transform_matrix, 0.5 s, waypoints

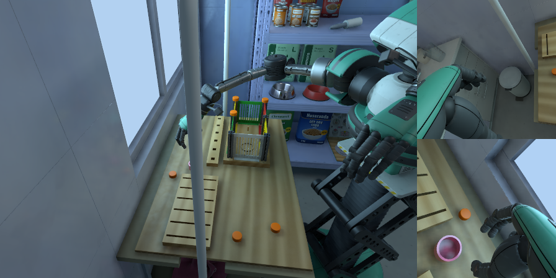R 608 -346 129, -1 0 -100, 99 16 -1, 46, tips 15 17 124, 24 78 126, 7 77 125, -10 40 66, -22 39 59. L 349 199 418, 0 0 -100, -98 -18 0, 96, tips 15 12 123, 21 -106 124, 4 -106 125, -13 -107 122, -28 -104 102. Base. Camera 757 485 754, -21 -78 -59, -96 27 -1
right matrix: -0.163 0.987 -0.007 0.608 0.987 0.163 -0.001 -0.346 0.001 -0.007 -1.000 0.129; gripper: 0.046; thumb: 0.015 0.017 0.124; index: 0.024 0.078 0.126; middle: 0.007 0.077 0.125; ring: -0.010 0.040 0.066; little: -0.022 0.039 0.059
left matrix: 0.185 -0.983 0.004 0.349 -0.983 -0.185 0.001 0.199 0.000 -0.004 -1.000 0.418; gripper: 0.096; thumb: 0.015 0.012 0.123; index: 0.021 -0.106 0.124; middle: 0.004 -0.106 0.125; ring: -0.013 -0.107 0.122; little: -0.028 -0.104 0.102
base: 0.000 0.000 0.000

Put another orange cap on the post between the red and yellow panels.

right matrix: -0.265 0.964 0.001 0.695 0.964 0.265 -0.002 -0.297 -0.002 0.000 -1.000 0.064; middle: 0.006 0.077 0.125; little: -0.021 0.039 0.059
left matrix: 0.185 -0.983 0.002 0.349 -0.983 -0.185 0.000 0.199 0.000 -0.002 -1.000 0.418
